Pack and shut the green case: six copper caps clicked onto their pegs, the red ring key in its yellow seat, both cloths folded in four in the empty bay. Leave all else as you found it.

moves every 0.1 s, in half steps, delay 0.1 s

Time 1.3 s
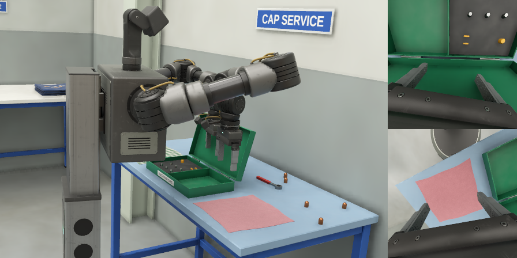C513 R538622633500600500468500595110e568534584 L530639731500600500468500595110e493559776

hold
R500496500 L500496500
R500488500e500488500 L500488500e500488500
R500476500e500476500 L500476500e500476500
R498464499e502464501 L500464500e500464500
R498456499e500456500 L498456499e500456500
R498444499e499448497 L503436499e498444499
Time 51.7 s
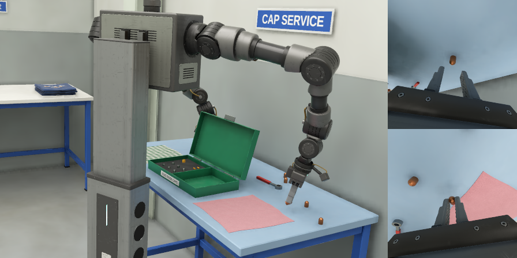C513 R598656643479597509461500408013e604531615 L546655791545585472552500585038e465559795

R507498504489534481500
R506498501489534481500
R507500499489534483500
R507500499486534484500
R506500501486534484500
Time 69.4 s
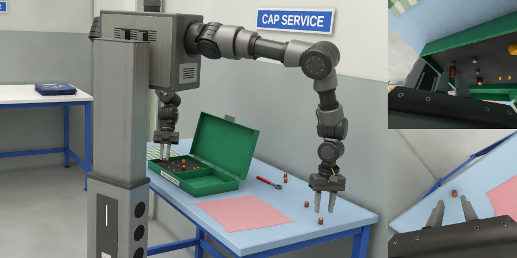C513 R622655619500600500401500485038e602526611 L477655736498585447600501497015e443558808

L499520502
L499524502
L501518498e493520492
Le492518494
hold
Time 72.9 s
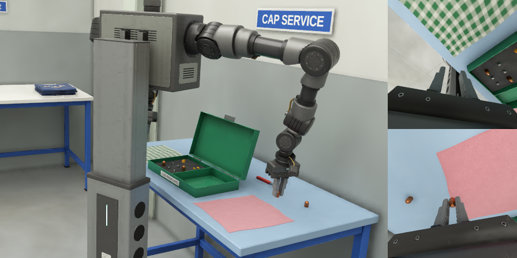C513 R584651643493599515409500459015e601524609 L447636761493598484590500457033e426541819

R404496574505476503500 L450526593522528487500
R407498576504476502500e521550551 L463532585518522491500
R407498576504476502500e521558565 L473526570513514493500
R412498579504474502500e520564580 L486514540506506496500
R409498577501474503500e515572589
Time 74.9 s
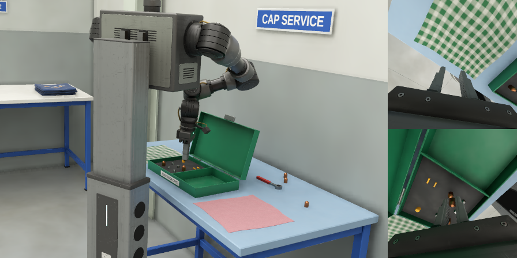C513 R499646725497600501483500401015e559556737 L436642782500600500581500441033e398541819

R466526550500492496500e458518508
R485524524e485526494
R496512507 L503498499
hold
hold
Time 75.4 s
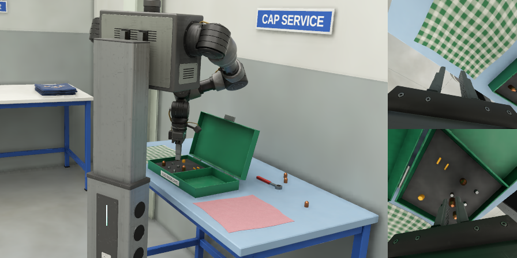C513 R493650734500600500489500401015e548557741 L436642782500600500581500442033e398541819

hold
R502514501
R504528500
R504532500
R503528499
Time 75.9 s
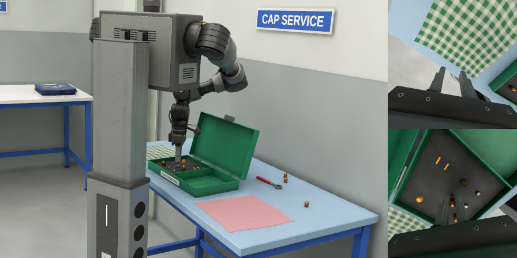C513 R493654734500600500489500401015e548559740 L436642782500600500581500442033e398541819

R500524500
R500520500
R500518500
R500514500
R498510499
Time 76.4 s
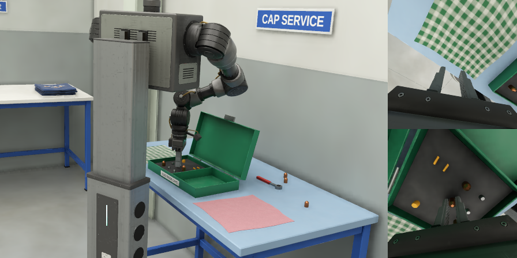C513 R493659734500600500489500401015e548563738 L436642782500600500581500441033e398541819

hold
R498502499
R498496499
R498494499
hold
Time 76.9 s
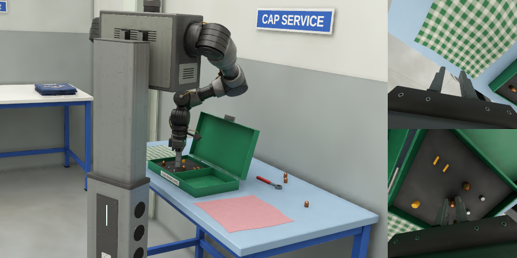C513 R493659734501600500489500401015e548563738 L436642782500600500581500441033e398541819

hold
hold
hold
R498494499500500500515
hold
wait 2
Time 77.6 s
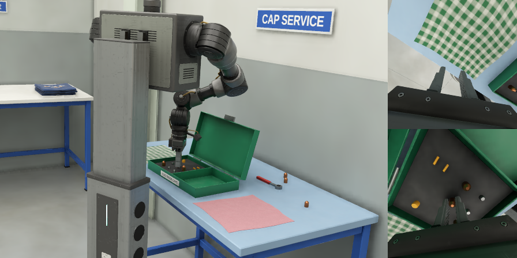C513 R493659734501600500489500401015e548563738 L436642782500600500581500441033e398541819

hold
hold
R511490492
R523470476499498502500
R543458455
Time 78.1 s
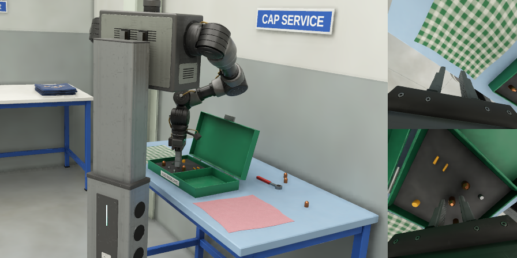C513 R493658734500600500489500401030e548562738 L436642782500600500581500442033e398541819

R562462435501496503500e565476484
R576474422502496501508
R582486414500496500500
R582494414499496502500
R583498417499496502500
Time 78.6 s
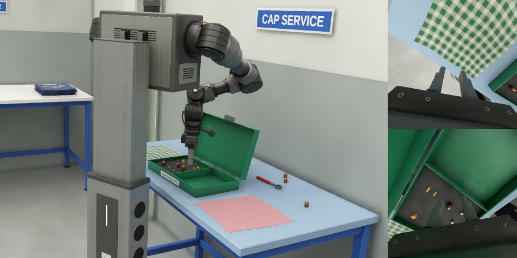C513 R509650718499600501492501400038e565558733 L436642782500600500581500441033e398541819

R584500415499494502500e600512405
R584502415500494500500e603518382
R584504415500494500500e607514357
R586506416e606510323
R588506417500494500500e597494302
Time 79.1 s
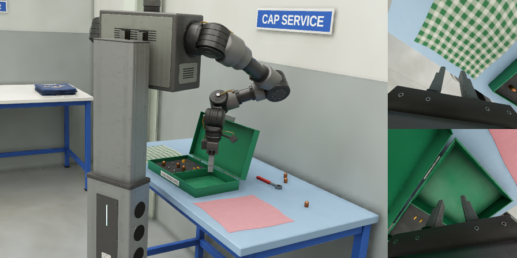C513 R529650697498600500496500400038e590561707 L436642782500600500581500441033e397540819

R588508417500494500500
R590508420500494500500
R591508423500494500500
R592506426500492500500
R595506429500492500500
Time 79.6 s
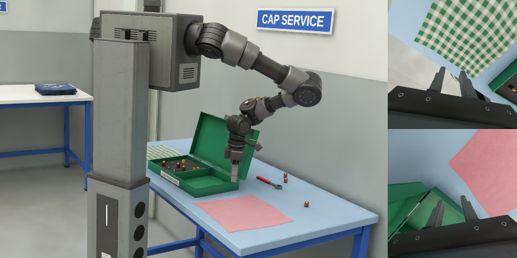C513 R551652677498600500501500400038e608555658 L436642782500600500581500441033e397540819

R599504438503494499500
R606502446503494499500
R609500462501492498500
R615496478500492500500
R616492488500492500500
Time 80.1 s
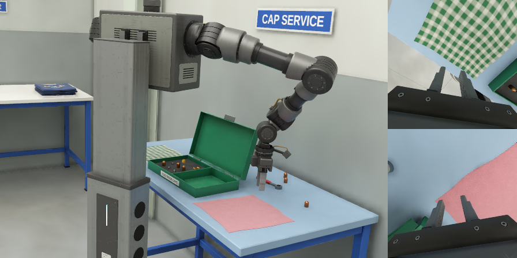C513 R577653662499600500507500400038e608538628 L436642782500600500581500441033e397540819

R619490487501494498500
R616494481499492497500
R615498473499492497500
R600508472
R575522476501498498500e505500512
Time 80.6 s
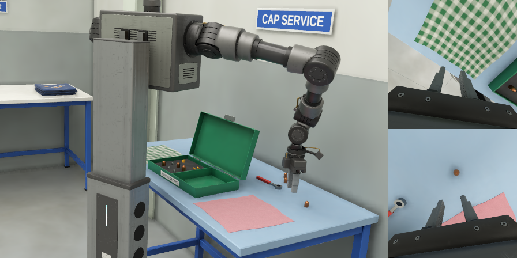C513 R606651658500600500513500401038e607531622 L436642782500600500581500441033e398541819

R546524485e505510516
R523514494e503506511
hold
hold
hold
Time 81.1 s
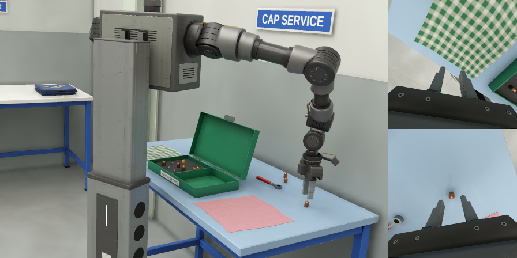C513 R617655654500600500514500401038e608532624 L436642782500600500581500441033e398540819

hold
hold
R502518501
R502536501500500500492
R501546503
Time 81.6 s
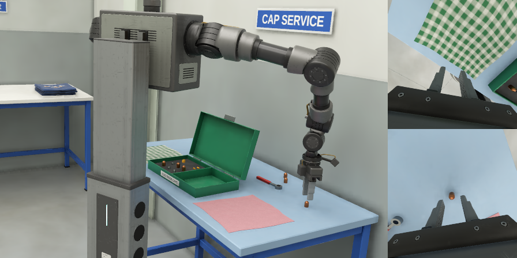C513 R617657655500600500514500401038e608532624 L436642782500600500581500441033e398540819

R500542500
R500526500
R500510500
hold
R498498499500500500470
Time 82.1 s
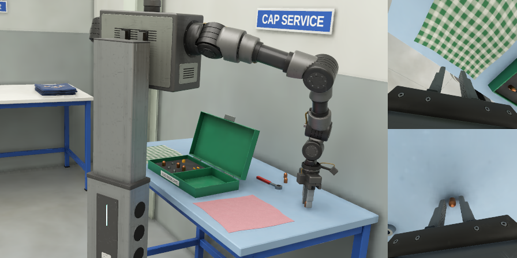C513 R617664655500600500514500401030e609538629 L436642782500600500581500441033e398540819

hold
R500500500
hold
R498496499
R490472497500496500500
R476448494500492500500
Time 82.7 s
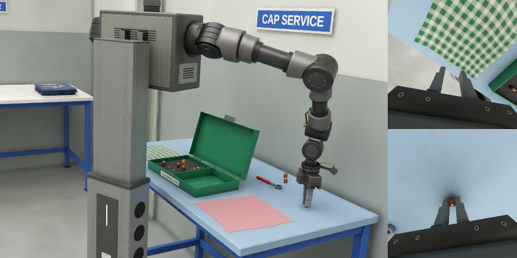C513 R617664655500600500514500401015e609538629 L436642782500600500581500441033e398540819

R443442489500486500500
R411454486500482500500
R390470486500478500500
R383486492500478500500
R382496502500478500500
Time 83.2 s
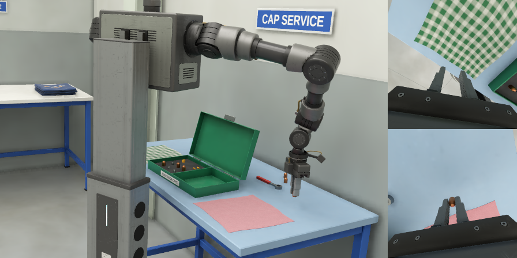C513 R601653652501600500526500404015e606530619 L436642782500600500581500441033e398540819

R381500513500476500500
R383498526500476500500
R385496536502476501500e513546558
R391496545501478503500e512558573
R396494554499476502500e511570593
